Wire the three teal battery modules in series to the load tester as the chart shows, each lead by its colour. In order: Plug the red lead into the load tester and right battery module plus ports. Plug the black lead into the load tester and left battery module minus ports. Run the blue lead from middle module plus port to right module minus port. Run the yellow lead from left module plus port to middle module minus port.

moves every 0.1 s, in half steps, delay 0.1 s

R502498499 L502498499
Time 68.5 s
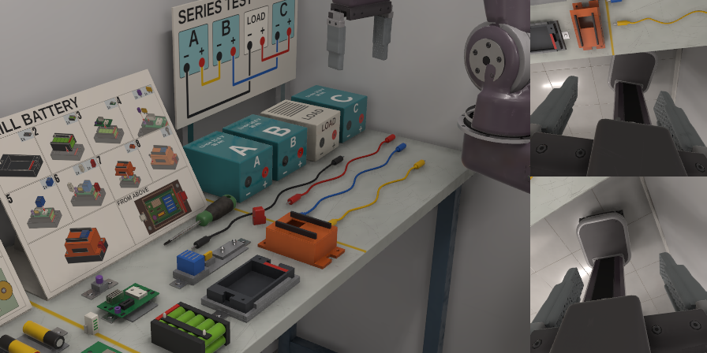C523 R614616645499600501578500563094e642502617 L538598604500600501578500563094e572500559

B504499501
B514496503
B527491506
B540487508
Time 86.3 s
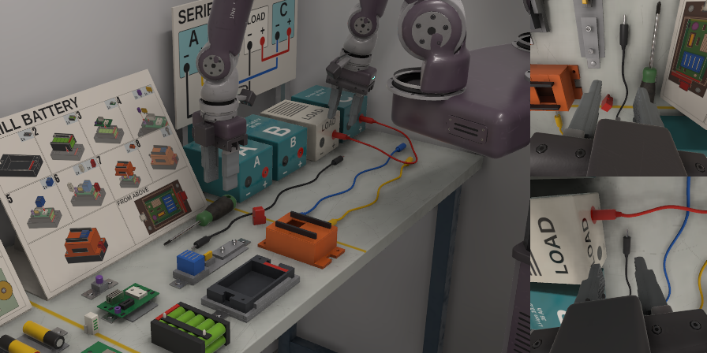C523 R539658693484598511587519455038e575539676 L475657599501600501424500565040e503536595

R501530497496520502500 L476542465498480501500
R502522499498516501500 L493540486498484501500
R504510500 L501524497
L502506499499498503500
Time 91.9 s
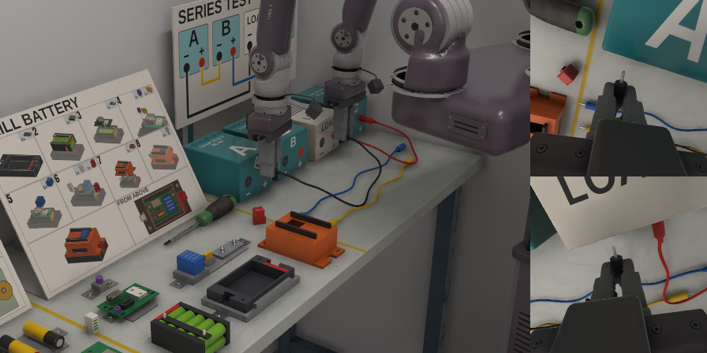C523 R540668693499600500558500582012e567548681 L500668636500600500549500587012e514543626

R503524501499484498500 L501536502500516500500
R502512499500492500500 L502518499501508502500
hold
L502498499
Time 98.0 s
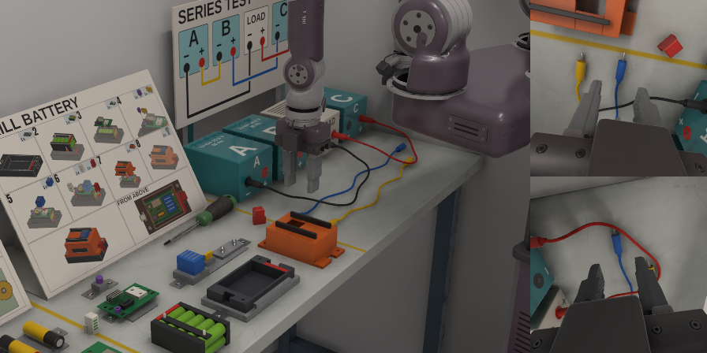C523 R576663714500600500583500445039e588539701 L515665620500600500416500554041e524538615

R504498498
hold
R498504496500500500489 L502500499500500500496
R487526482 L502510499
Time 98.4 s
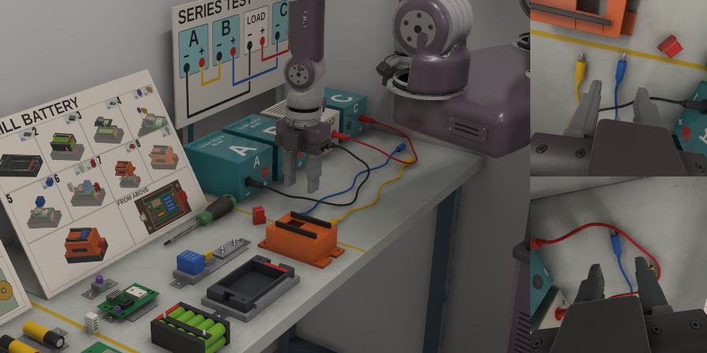C523 R576664713500600500583500445031e588539701 L516665620500600500416500555037e523538615

R478550469502500499494 L500520500500500500497
R483560475 L500526500
R494558487 L500526500500500500497
R501548497 L500524500
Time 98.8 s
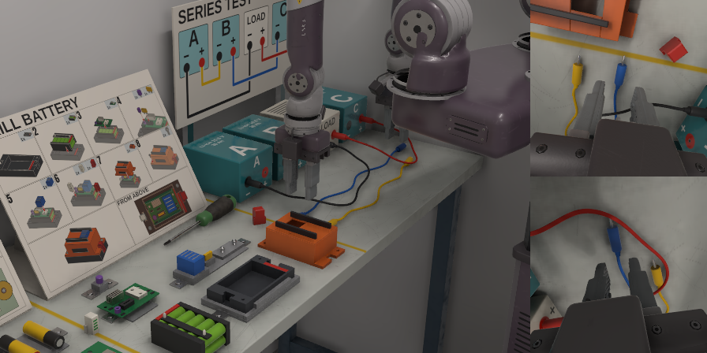C523 R573676709500600500583500444025e581550701 L515670620500600500416500555031e523544615

R504534500 L501524502501500502497
R511516508 L502534499
R515504517 L500542500
R516498523 L500538500500500500500
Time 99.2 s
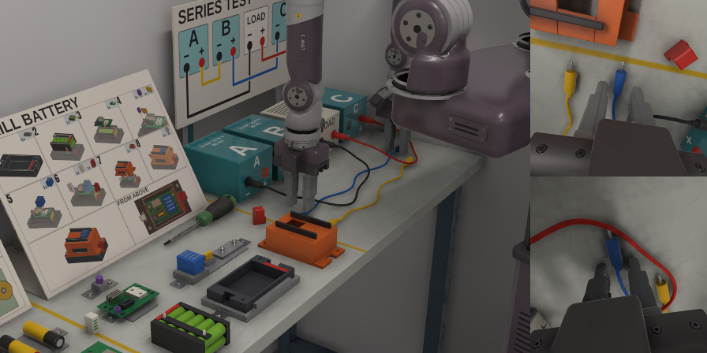C523 R575681712500600500583500445025e582555703 L515679621500600500416500555028e523551616

R515498522 L502528499
R511502513 L502518499
R504506504 L500510500
R500504500 L502504499
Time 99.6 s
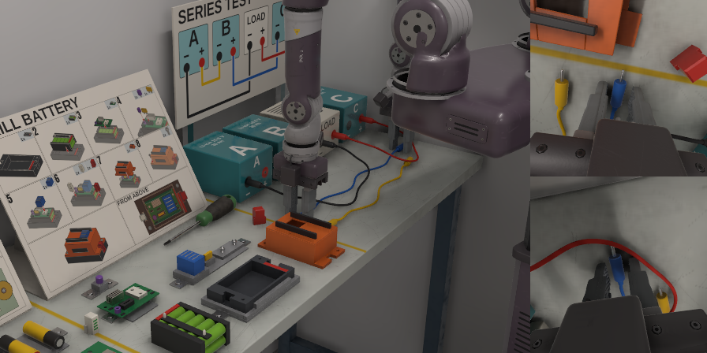C523 R576681714500600500583500445025e584556706 L515683621500600500416500555028e522556616

hold
R502500499
R502500499500500500475 L502502499500500500472
hold
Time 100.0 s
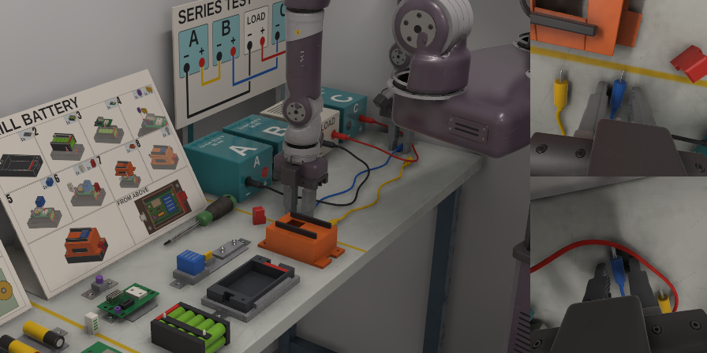C523 R576682714500600500583500445017e584556706 L515683621499600500416499555017e523556615

hold
hold
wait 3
R493492486500490500500 L504478500500510500500
R482482473500480500500 L504452504499522498500
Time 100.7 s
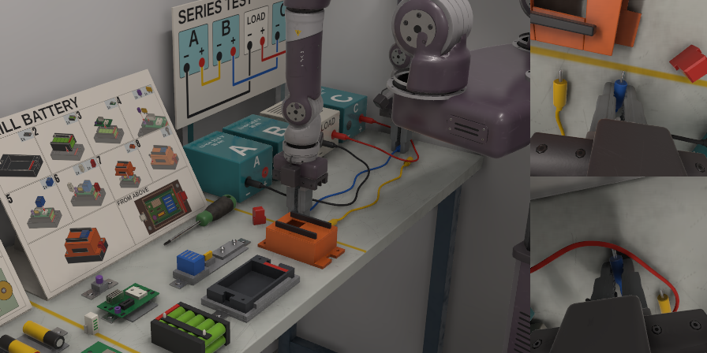C523 R576682714500600500584500445012e583556705 L515682621500600500417500555012e523555615

R478460469500470500500 L504426509499530498500
R480442469500464500500 L506410513500536500500
R487432478498462501500 L507404514500538500500
R492430484498462501500 L508406516499540498500
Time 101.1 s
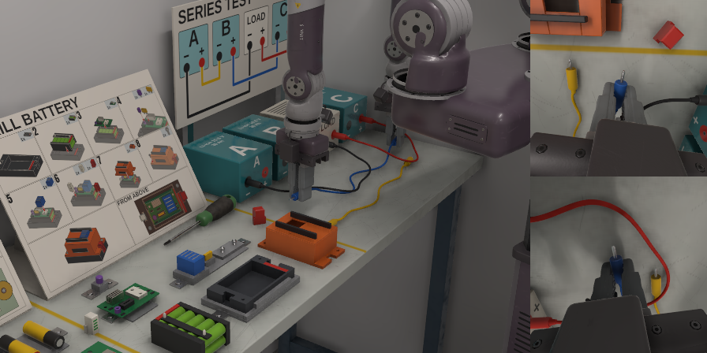C523 R571672708500600501594500466012e581545698 L516666623499600501432499573012e526537616

R492428488498460501500 L508408525499540498500
R491426491500460500500 L511414537499540498500
R490424494500462500500 L515428557500540500500
R490426498497462499500 L518448573500540500500
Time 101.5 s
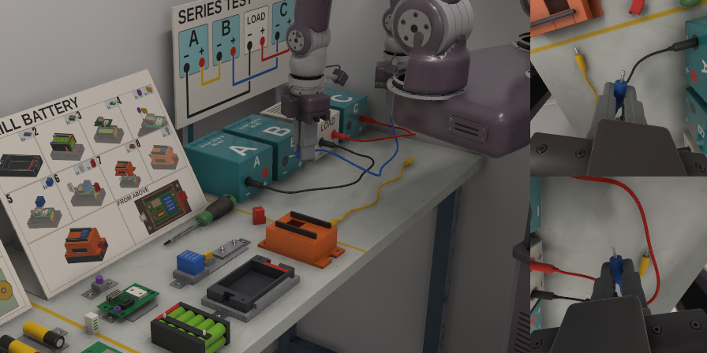C523 R569657705499600501600501495012e585531692 L517647630500600500456500590012e536523615

R484430508497462499500 L522468585499540498500
R478436520500462500500 L525484590501540497500
R472456538500462500500e513480491 L526494594502542499500e499494574
R469484551500462500500e498510519 L525498592502540499500e493490555
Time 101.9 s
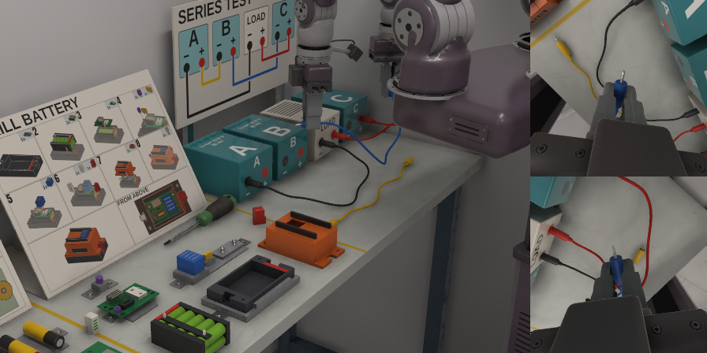C523 R565642708500600501597500523012e590524688 L522642648500600499484501599012e540522625

R471518550498462501500e495512516 L524508593502540499500e510520560
R477544538500462500500e475550535 L523518591502540499500e509516531
R484560526500462500500e483530520 L520538577502540499500e505548560
R489568514501462502500e472560529 L513560563502540499500
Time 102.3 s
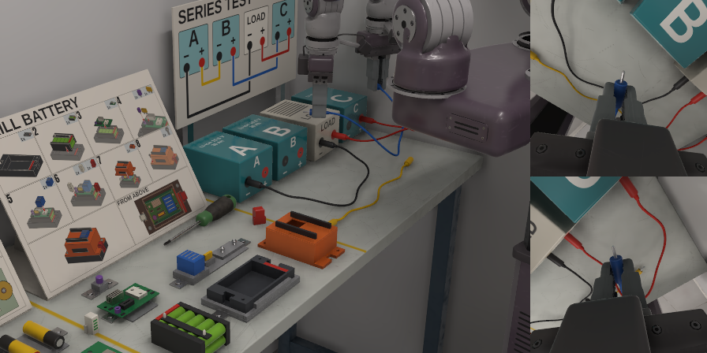C523 R559649718500600499585500553012e585532695 L527646670500600499517501599012e542528638

R493574508501462502500 L505578542502540499500
R494574505501462502500 L499586525503540501500
R496566500501466502500 L496584511503536501500
R497558499501470502500 L496576502502532499500
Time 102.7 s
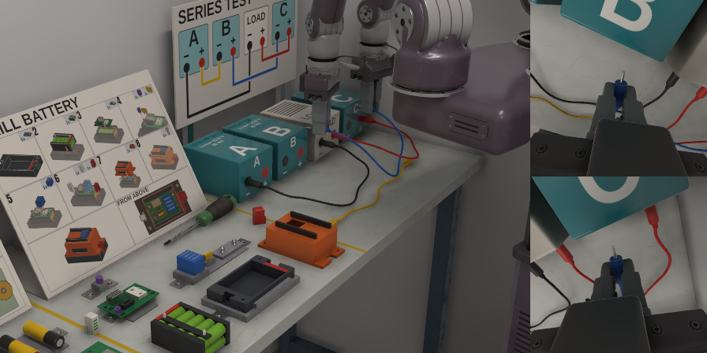C523 R558663720500600499569501572012e580546700 L527662676500600499541501591012e540544648

R499544498500476500500 L497560499502526499500
R499532498500482500500 L497542499503518501500
R499516498 L498520501501510502500
L499506498
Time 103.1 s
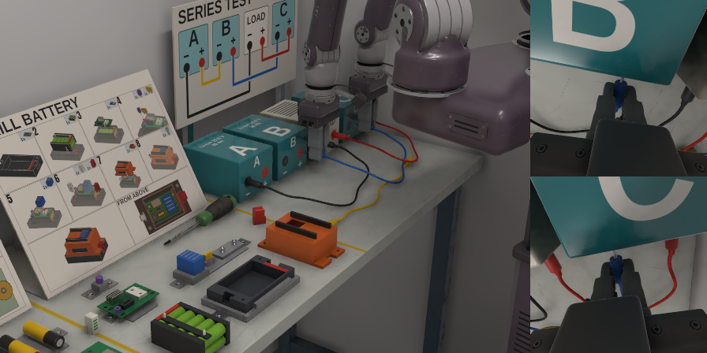C523 R557672720500600499556501583012e579552701 L527673677500600500556500583012e538552651

hold
hold
L502498499
R502498499500498500500 L502498499
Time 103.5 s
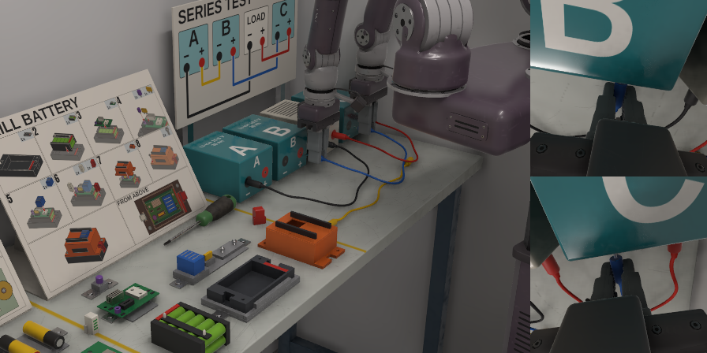C523 R557672720500600499557501583012e579552701 L527674677500600500557500582012e538552651

R498498501 L500498500
R495498507 L497498504500498500500
R493496508 L495498507
R492498506 L492498506
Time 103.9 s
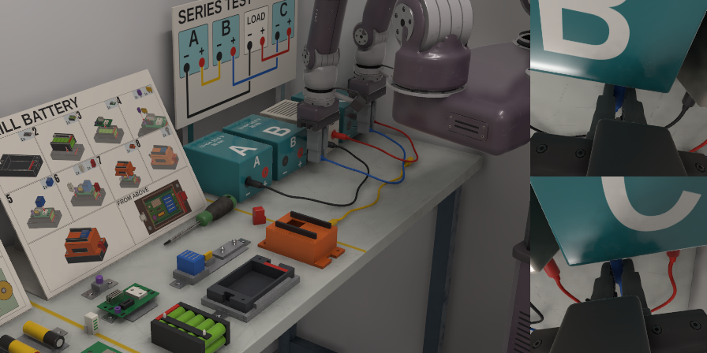C523 R556672722500600499556501583012e579553702 L526674678500600500556500583012e538553651

R490498507503502501500 L491498504
R489498505 L489498505
R487498506500500500500 L488498508
R485498510 L485498510
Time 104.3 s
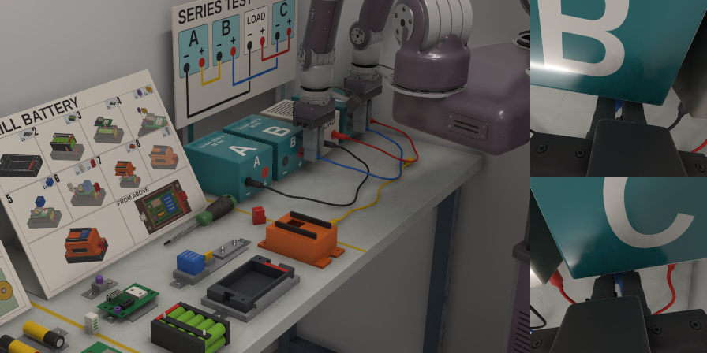C523 R554672723500600499556500583012e578554702 L524674679500600499556500583012e537554651

R477498516 L477500516
R470498521 L472500520
R472498520 L472500520503498501500
R477498516 L477500516
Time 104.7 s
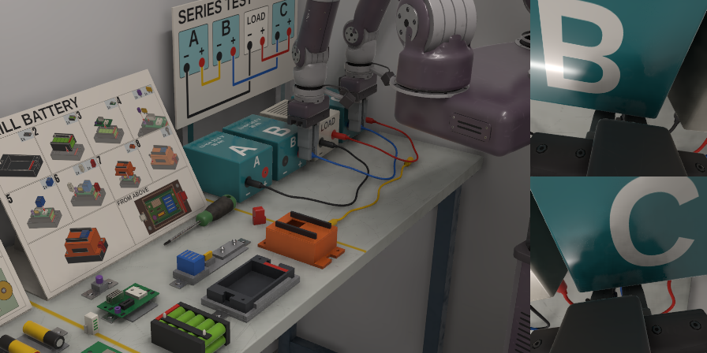C523 R551672725501600498556501583012e577557702 L521674680501600498556501583012e534556651

R487498511 L486500512
R500498500 L500500500
R507498496 L507498496
R506498495 L508498494
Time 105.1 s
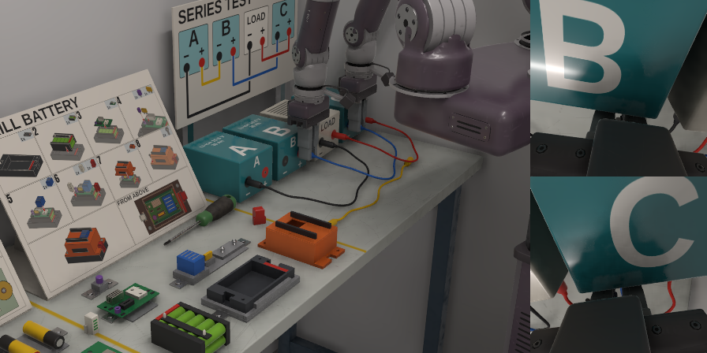C523 R551672725500600500556500583012e577555702 L521674681500600500555500583012e535554651

R506496495 L506498495
hold
hold
R504496496500500500518 L504498496500500500518
hold
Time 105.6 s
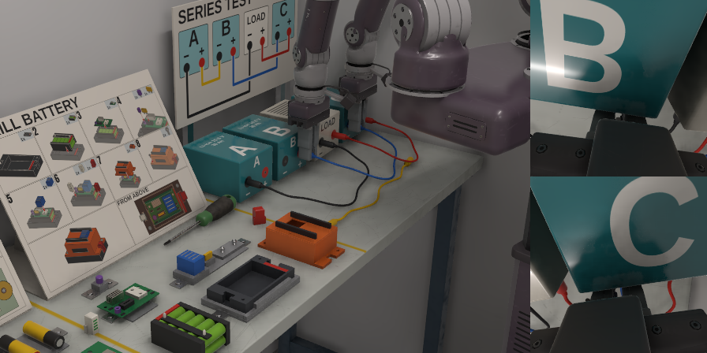C523 R551672725500600500556500583013e577555702 L521674681500600500555500583012e536554651

hold
hold
hold
hold
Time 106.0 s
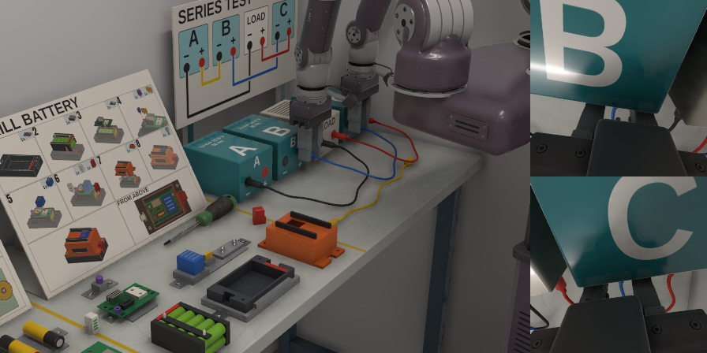C523 R552672724500600500556500583030e578555702 L522674680500600500555500583030e536554651

hold
hold
hold
hold
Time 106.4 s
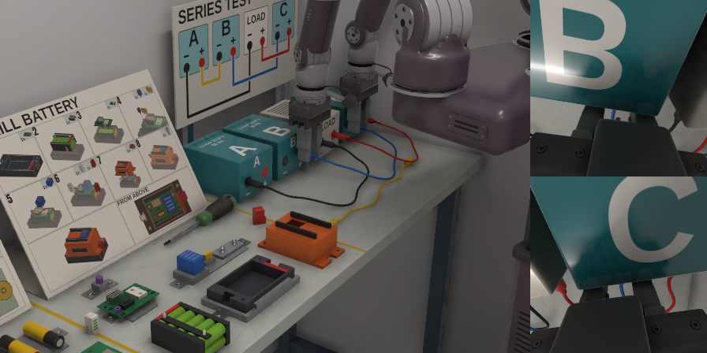C523 R552672724500600500556500583030e578555702 L522674680500600500555500583030e536554651

L501498497
R501500497
hold
R501498497
hold
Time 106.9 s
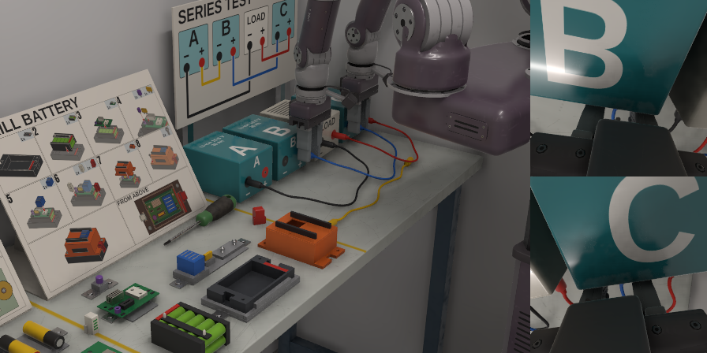C523 R552672724500600500556500583030e578555702 L522674680500600500555500583030e536554651

hold
R503486496500510500500 L504482496500492500500
R506470495500522500500 L509464491500480500500
R512458492500530500500 L521450483500470500500
R518454487502536499500 L530448474500466500500
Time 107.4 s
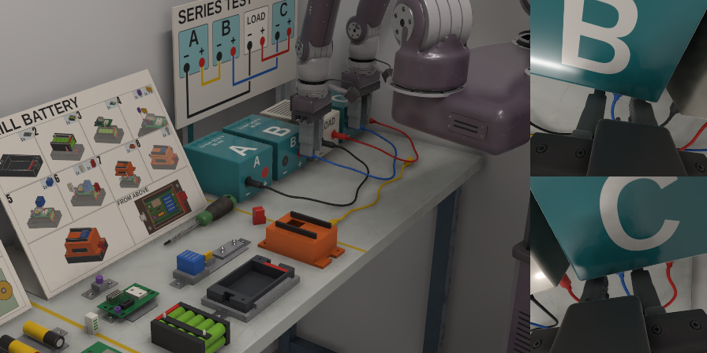C523 R553667724500600500567501574030e579550701 L524667679500600500544500590030e537548649

R525460479502538499500 L528458457500464500500
R533468472499538498503 L521474443500462500503
R535476467499540498500 L513484431500460500500
R535484463500540500500 L507490428499462498500
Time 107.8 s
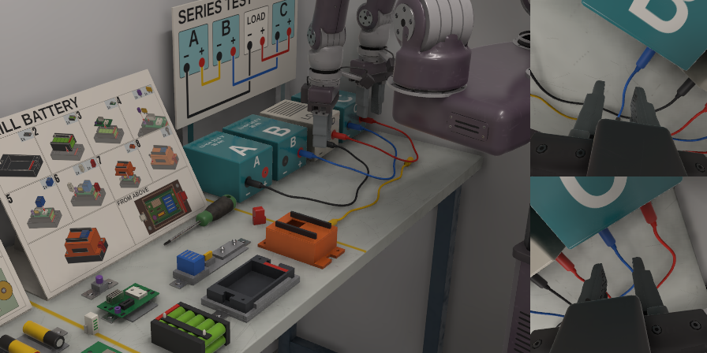C523 R560660718500600500586500552033e582541698 L529661668500600501517499599033e540539644

R534486461500538500500 L504490427499462498500
R533488459499538498503 L505490428500462500503
R533488459500540500500 L505490428498462501500
R535490458500540500500 L507490428498462501500
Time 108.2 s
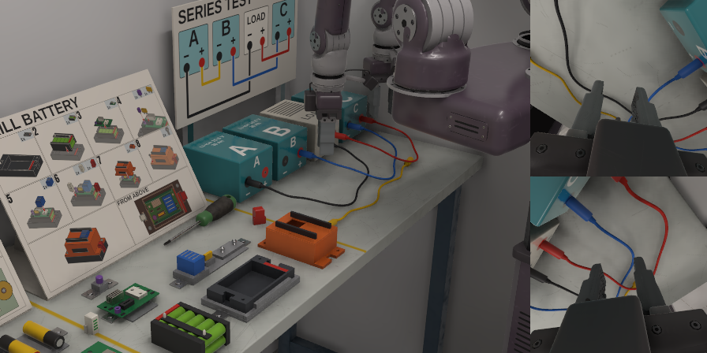C523 R567658710500600500597500525036e584536695 L529659652500600501489499599036e538534637

R535490458499540498500 L505490428500462500500
R535490458499538498503 L505492428500462500503
R535490458500538500500e505490491 L504492427499462498500e494490452
R535490458500538500500 L505492428499464498500e502492441
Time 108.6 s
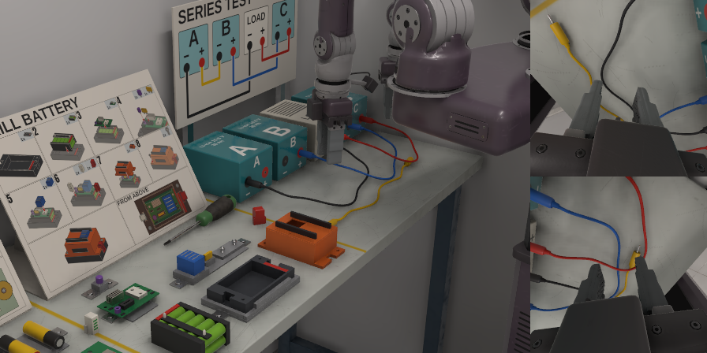C523 R574656701500600500600500495039e585532692 L530657637500600500461499592039e536531628

R535488458500538500500e505492491 L505492428500464500500e505492437
R534490461501540497500e497486490 L507492428500462500500e506494439
R532500462499540498500e489498496 L505496428500462500500e503498443
R531514463500538500500e487512500 L507506432500462500500e501506448
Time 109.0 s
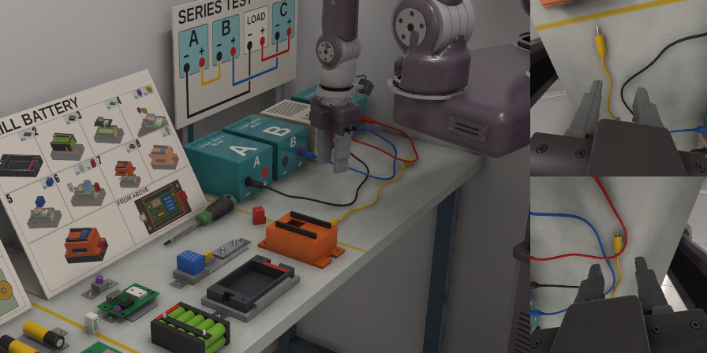C523 R581655693501600500594500466039e585529689 L531656622500600501437499577039e539530613

R522526473500534500500e483524506 L506524448500466500500e497522468
R513532487500532500500 L506538466499470498500
R506530495500526500500 L502538486499476498500
R502522499500518500500 L502530495500482500500
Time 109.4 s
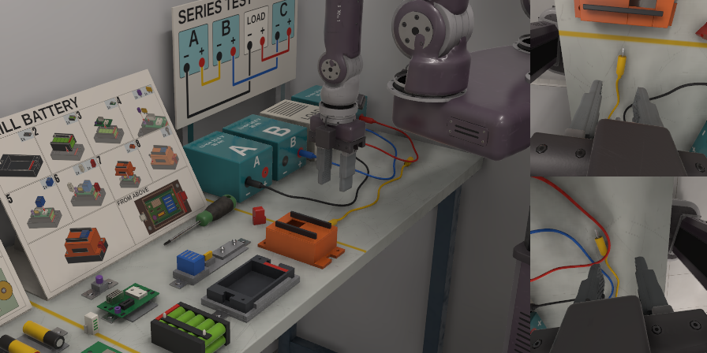C523 R584662689501600500583499444039e582535691 L531663614500600500420500560039e540537607

R502512499500508500500 L504516498
hold
hold
hold
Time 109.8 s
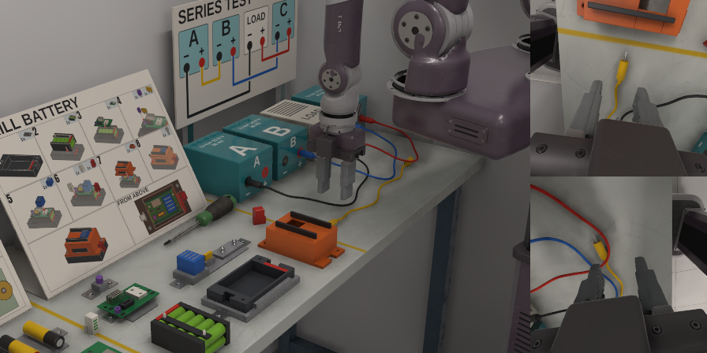C523 R584663689500600500582500442039e581537691 L531665614500600500419500558039e540539607

R480506487500494500495 L500504500
R459516476500486500484 L500510500500500500497
R452532470501480502500 L499516498500500500497
R457544472501478502500 L499520498
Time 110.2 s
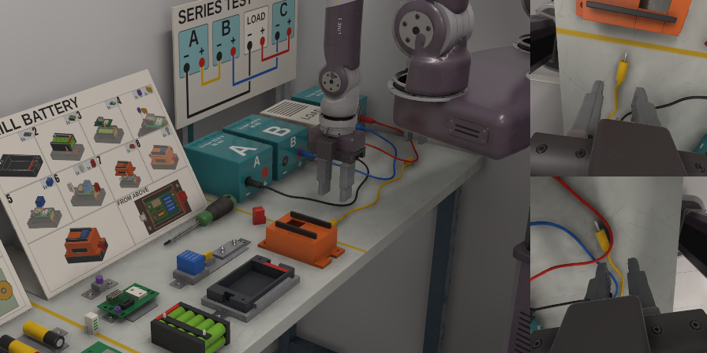C523 R577667685500600500586500450023e575541686 L531667614500600500419500558036e539541607

R474546484498482501500 L500522500
R493542495498486501500 L500520500500502500494
R503540501 L501520502
R504536503501498502500 L501520502
